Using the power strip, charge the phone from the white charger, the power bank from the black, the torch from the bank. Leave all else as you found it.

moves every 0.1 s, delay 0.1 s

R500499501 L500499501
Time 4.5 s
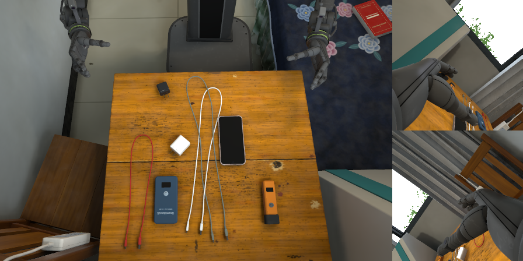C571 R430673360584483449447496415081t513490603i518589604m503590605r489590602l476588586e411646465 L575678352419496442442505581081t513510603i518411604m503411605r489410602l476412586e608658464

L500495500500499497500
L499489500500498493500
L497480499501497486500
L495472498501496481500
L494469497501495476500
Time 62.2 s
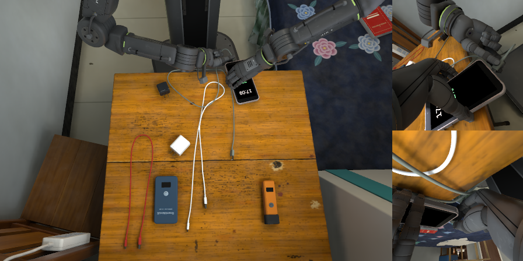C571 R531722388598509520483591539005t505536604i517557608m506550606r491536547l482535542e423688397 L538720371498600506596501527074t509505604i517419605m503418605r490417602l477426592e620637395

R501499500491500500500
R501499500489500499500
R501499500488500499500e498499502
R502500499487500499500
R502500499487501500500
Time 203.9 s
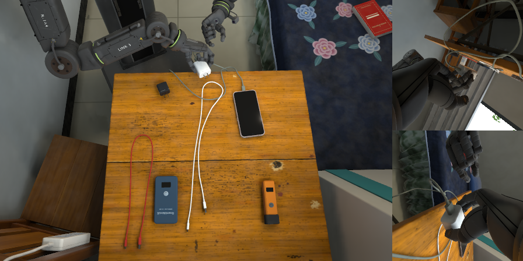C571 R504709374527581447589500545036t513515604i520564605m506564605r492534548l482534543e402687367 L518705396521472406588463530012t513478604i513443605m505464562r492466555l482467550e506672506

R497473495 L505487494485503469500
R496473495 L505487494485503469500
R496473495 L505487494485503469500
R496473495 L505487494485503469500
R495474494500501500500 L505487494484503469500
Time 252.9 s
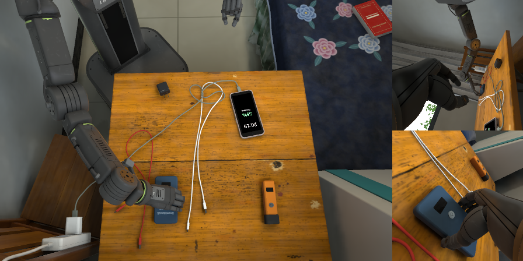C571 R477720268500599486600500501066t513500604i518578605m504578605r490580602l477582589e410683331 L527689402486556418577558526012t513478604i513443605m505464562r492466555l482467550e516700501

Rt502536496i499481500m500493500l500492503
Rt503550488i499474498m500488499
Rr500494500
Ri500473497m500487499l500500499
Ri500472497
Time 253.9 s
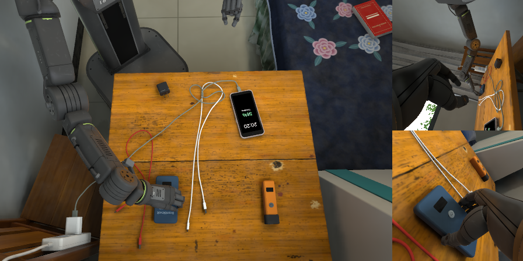C571 R477719268500599486600500501061t513503605i517577605m503578605r489577602l478570593e411682331 L527689402486556418577558526012t513478604i513443605m505464562r492466555l482467550e516700501

R489467524e464499494
R483477542e447505497
R479490556500499500500t501546487e435504499
R476500565501498500500e431500501
R475505569e435499506
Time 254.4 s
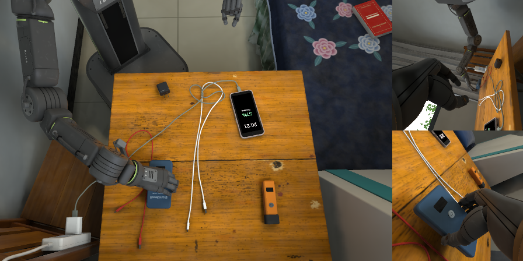C571 R472710281500599484600500501061t513503605i517577605m503578605r489578602l478571593e395683329 L527689402486556418577558526012t513478604i513443605m505464562r492466555l482467550e516700501

R474507570502498500500e442499510
R474506570502498500500
R474505569502498500500
R474505569
R474505568501498500500
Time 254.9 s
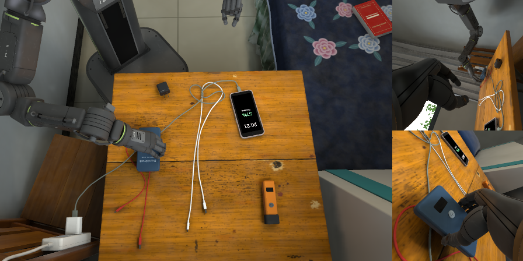C571 R463712308501599485600500503061t513503605i518577605m503578605r489578602l478571593e372682333 L527689402486556418577558526012t513478604i513443605m505464562r492466555l482467550e516700501

R474504568
R474504567501498500500
R475504565501498500500
R478505558
R482507548
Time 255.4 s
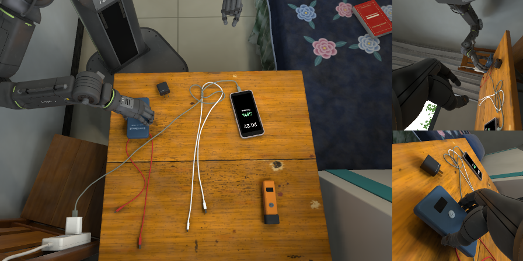C571 R453714334501599485600500505061t513503605i518577605m503578605r489578602l478571593e357680339 L527689402486556418577558526012t513478604i513443605m505464562r492466555l482467550e516700501

R488512533
R493517519
R497514509
R498508503
hold
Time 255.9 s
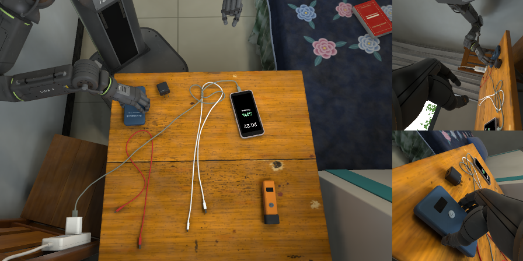C571 R449720345501599486600500506061t513503605i518577605m503578605r489578602l477572593e351680343 L527689402486556418577558526012t513478604i513443605m505464562r492466555l482467550e516700501

hold
hold
Rt499525498i500486500m501493500r500496500
Rt501500500i500500501m500499500r500499500l500499500
Rt500499500i500501500m500501500r500501500l500501500
Rt500499500i500501500m500502500r500502500l500503499
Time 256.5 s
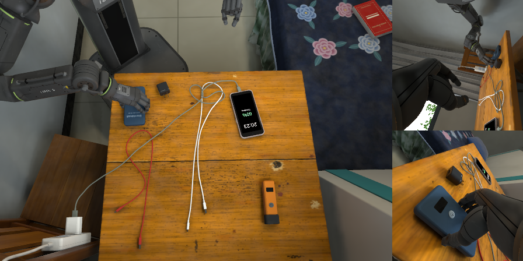C571 R449720345501599486600500506063t512502605i518578605m503578605r489578602l478571593e351680343 L527689402486556418577558526012t513478604i513443605m505464562r492466555l482467550e516700501

Rt500499500i500502500m500502500r500503500l500505499
Rt500499500i500503500m500503500r500503500l500504499
Rt500492499i500507500m500508500r500508500l499508497
Rt500490499i500508499m500509500r500509500l500509497
Rt500493500l500507497
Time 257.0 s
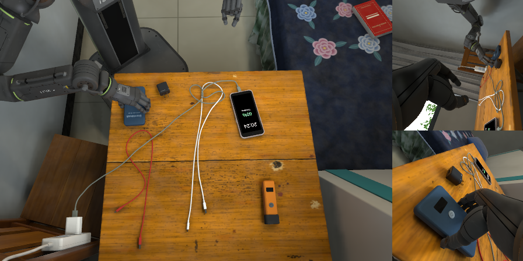C571 R449720345501599486600500506073t513498604i518584605m503583606r489583602l477576591e351680343 L527689402486556418577558526012t513478604i513443605m505464562r492466555l482467550e516700501

Rt500498500i500501500m500502500r500502500l499507497
Rt500501501i500498501m500499500r500498500
Rm500497500r500497500
Rt500501500
hold
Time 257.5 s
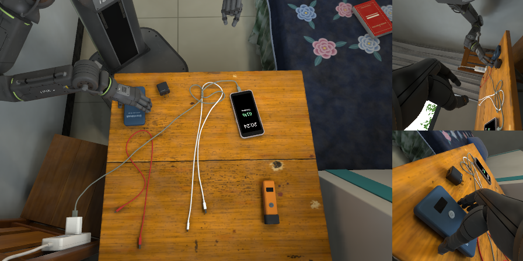C571 R449720345501599486600500506081t513492604i518586605m503588606r489587602l476585587e351680343 L527689402486556418577558526012t513478604i513443605m505464562r492466555l482467550e516700501

hold
R500490501
R501479500
R506467499502499497500
R514461497504498493500
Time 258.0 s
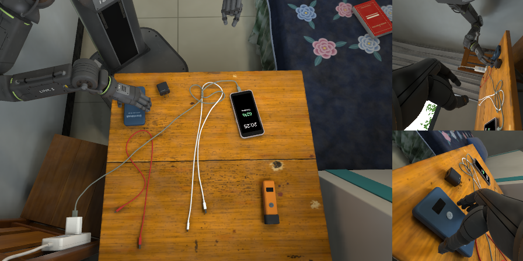C571 R449718345501599486600500506081t513492604i518585605m503586606r489587602l476585587e352679342 L527689402486556418577558526012t513478604i513443605m505464562r492466555l482467550e516700501

R529462495508497486500
R542466493511495480500
R550471492514495475500
R551474492515494473500
R546480497515494472500
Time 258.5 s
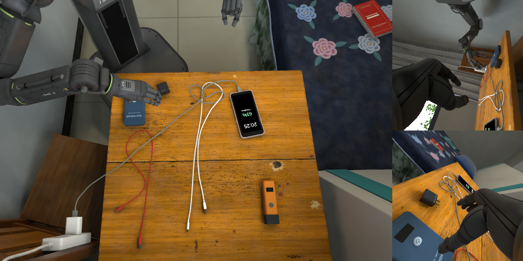C571 R459705343517598495598484509081t513492604i518585605m503586606r489587602l476585587e358681339 L527689402486556418577558526012t513478604i513443605m505464562r492466555l482467550e516700501

R539484502515494472500
R529490509515495472500
R521494514515495472500
R514497516515496474500
R511499515513496477500
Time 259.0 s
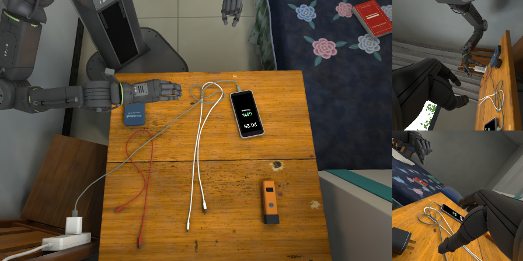C571 R478697345554582520582444510081t513492604i518585605m503586606r489587602l476585587e364691342 L527689402486556418577558526012t513478604i513443605m505464562r492466555l482467550e516700501

R508499513511497482500
R506500511508498486500
R503500507505499491500
hold
hold
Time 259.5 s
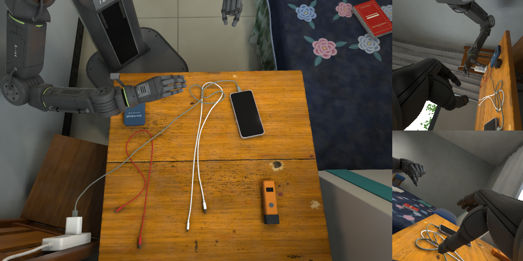C571 R482696350570563533566425503081t513492604i518585605m503586606r489587602l476585587e367702352 L527689402486556418577558526012t513478604i513443605m505464562r492466555l482467550e516700501

hold
hold
hold
R500497500 L499497501
R500492500e501494500 L499492501e500493500
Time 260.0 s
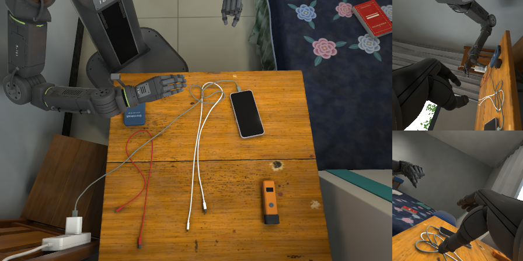C571 R482696350572561534564423503081t513492604i518585605m503586606r489587602l476585587e367703353 L527689402486556418577558526012t513478604i513443605m505464562r492466555l482467550e516700501

R499483500e501485500 L499484501e500484500
R499474501e500477500 L499475500e501476500
R499467501e500471498 L499467500e503472499
R499466501e500470497 L499466500e503471499
R499469500e500471498 L499468500e501472499
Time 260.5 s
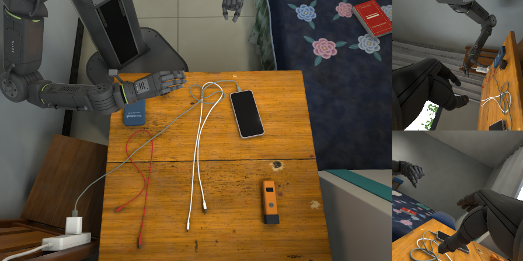C571 R482689350572561534564423503081t513492604i518585605m503586606r489587602l476585587e367697352 L527682402486556418577558526012t513478604i513443605m505464562r492466555l482467550e517693501

R499471500e500472500 L499471501e500472500
R499472501e501473501 L499472501e500472500
R500473501e501473501 L499473501e500472500
R500473501e501473501 L499473500e500473500
R499477500e501474502 L499477500e498474500
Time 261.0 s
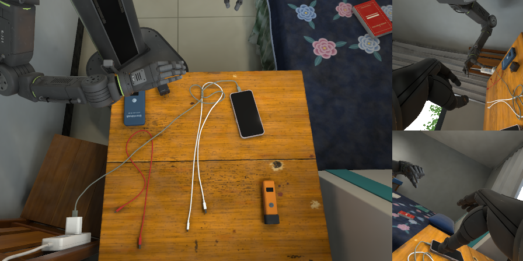C571 R482677350572561534564423503081t513492604i518585605m503586606r489587602l476585587e367685352 L527670402486556418577558526012t513478604i513443605m505464562r492466555l482467550e517682501

R499484500e500481503 L499484500e497480500
L499492501
hold
hold
hold
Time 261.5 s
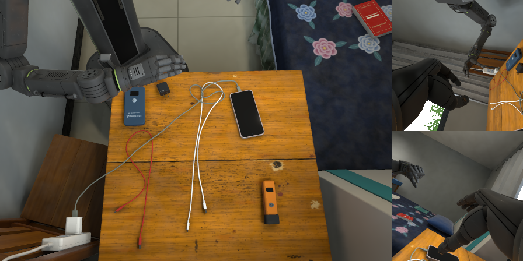C571 R482671350572561533564423503081t513492604i518585605m503586606r489587602l476585587e367678353 L527664402486556418577558526012t513478604i513443605m505464562r492466555l482467550e516675501

hold
R499499501e507512511
Re514521522
Re520528531
Re523527532
hold
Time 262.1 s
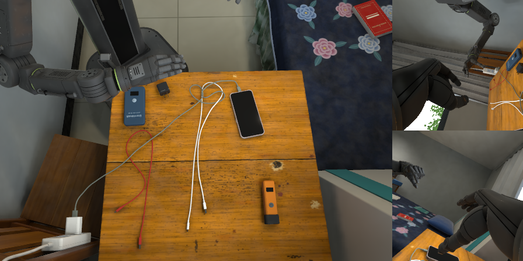C571 R482671351572561534564423503081t513492604i518585605m503586606r489587602l476585587e370683358 L527664402486556418577558526012t513478604i513443605m505464562r492466555l482467550e516675501

hold
R499500500
hold
hold
B500500499
B500501495
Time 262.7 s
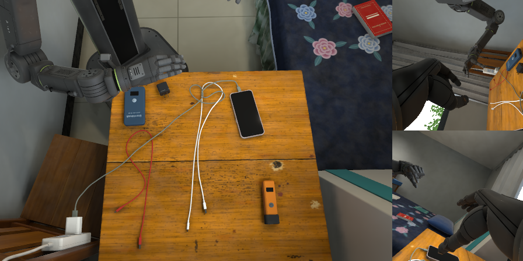C571 R482671350572561534564423503081t513492604i518585605m503586606r489587602l476585587e374688364 L527664402486556418577558526012t513478604i513443605m505464562r492466555l482467550e516675501

B500503487
B500504479
B501505471
B501507463
B501509455
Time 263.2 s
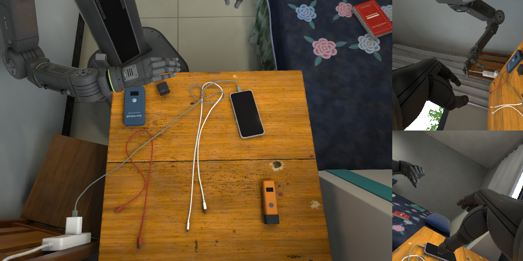C571 R479671349573561530564423500081t513492604i518585605m503586606r489587602l476585587e371688368 L526664398482556419579558522012t513478604i513443605m505464562r492466555l482467550e521675496

B500510449
B501511443
B501512438
B501513432
B501513428
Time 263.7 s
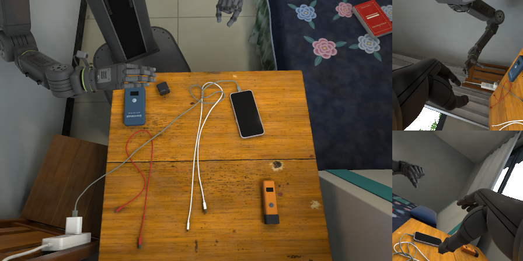C571 R462671342578561514562423486081t513492604i518585605m503586606r489587602l476585587e362688383 L519664380465556425582558505012t513478604i513443605m505464562r492466555l482467550e534675479

B502514424
B502515422
B502516419
B502516418
B502516418
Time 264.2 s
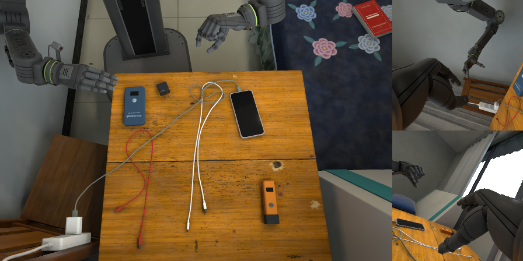C571 R441671339579561493557423470081t513492604i518585605m503586606r489587602l476585587e354688407 L506664361447556436580558484012t513478604i513443605m505464562r492466555l482467550e547675449

B501515419
B501515419
B502515421
B502514424
L500500500 B502514428
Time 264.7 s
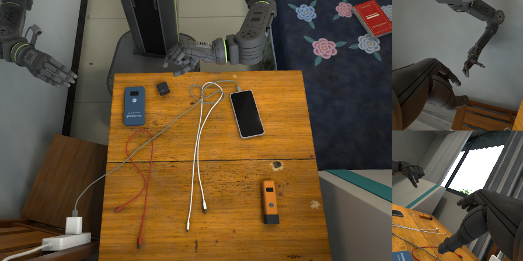C571 R416671343573561469545423454081t513492604i518585605m503586606r489587602l476585587e354688435 L484664345430556455571558460012t513478604i513443605m505464562r492466555l482467550e551675416

B501513433
B501512438
B501511443
B501510449
B501508456
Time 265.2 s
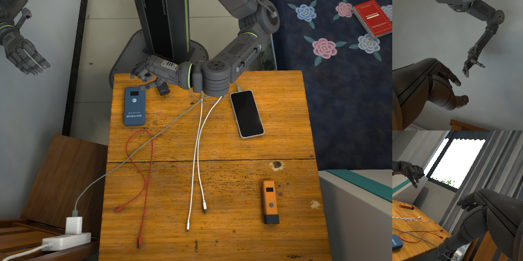C571 R397671352563561452532423444081t513492604i518585605m503586606r489587602l476585587e360688456 L463664336421556475558558443012t513478604i513443605m505464562r492466555l482467550e546675389

B500507463
B500505471
B500504479
B500502487
hold
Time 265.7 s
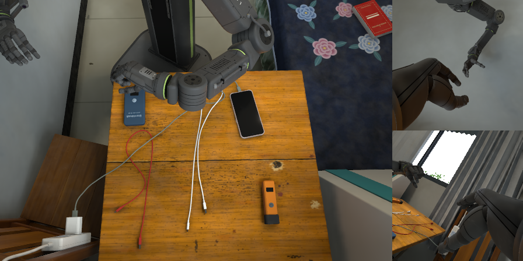C571 R387671360555561443523423440081t513492604i518585605m503586606r489587602l476585587e365688466 L450664333418556487549558435012t513478604i513443605m505464562r492466555l482467550e541675375

hold
hold
Lt500501501i500499501m500500501
Lt500507502i500491502m499499510
Lt500519502i502481502m498492527
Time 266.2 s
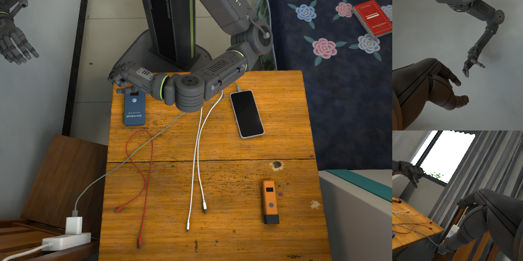C571 R386671360554561442522423440081t513492604i518585605m503586606r489587602l476585587e365688467 L449664333418556488549558434013t513479604i513443606m506464562r492466555l482467550e540675375

Lt500526499i505474499m498463539
Lt500524497i505478497m500451531
Li505487497
Lm502477501
Lm501491499
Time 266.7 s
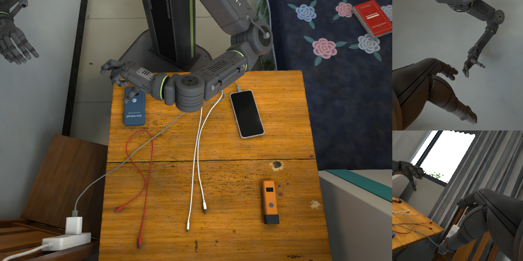C571 R386671360554561442522423440081t513492604i518585605m503586606r489587602l476585587e365688467 L449664333418556488549558434081t512509604i519412605m504417606r492466555l482467550e540675375

Li501499500
L499500497501497500500t500491501i501506501m500507500
L498502490504493500500t500488501i500512501m500512500
L497505481507487500500t500486500i500512500m500512500
L495507472511480500500t500489500m500512500
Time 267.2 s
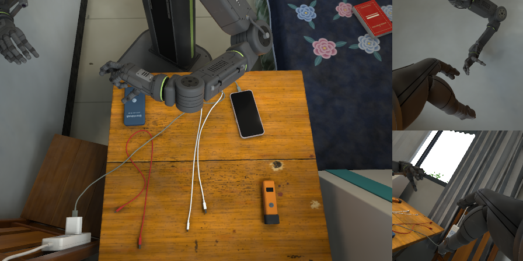C571 R386671360554561442522423440081t513492604i518585605m503586606r489587602l476585587e365688467 L449665331418556486551559438068t513500605i520421607m505420605r492466555l482467550e540675375

L494509465513475500500t500487500i500507499m500512500
L493510459515471500500t500486500i500511500m500512500
L492511456516469501500t500487500i500513500m500512500e500499498
L492511455516468501500t500491500i500512500m500511500
L492511454516468500500t500498500i500505500m500505500
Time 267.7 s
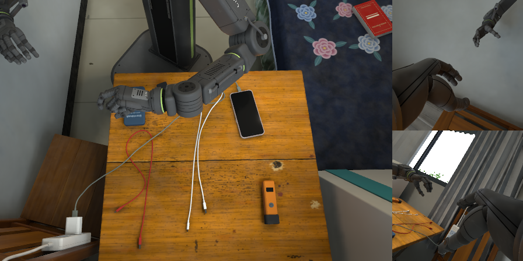C571 R386671360554561442522423440081t513492604i518585605m503586606r489587602l476585587e365688467 L446669316427561470568568472031t512481604i520437605m505438605r492466555l482467550e539676375

L492511454516468500500t500497500i500505500m500504500
L492511454516468500500t500496499i500502500m500503499e505480474
L492509454516468501500t502479493i499510497m500511496r500500498l501500499e489498479
L491508454515469501500t500498500i500501500m500501500r499500500l501500500
L491508454515468501500t501487496i499507498m500506498r500500499l500500499
